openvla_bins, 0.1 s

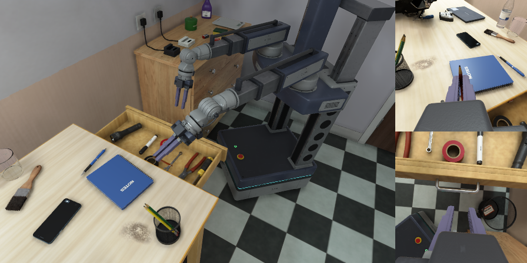R -88 -131 1212, -19 87 45, -87 -36 34, 26. L -135 85 834, -73 68 0, -61 -66 43, 5. Camera 1523, 4 -73 -69

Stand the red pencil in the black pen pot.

128 128 128 128 128 128 82 131 129 112 118 125 137 1
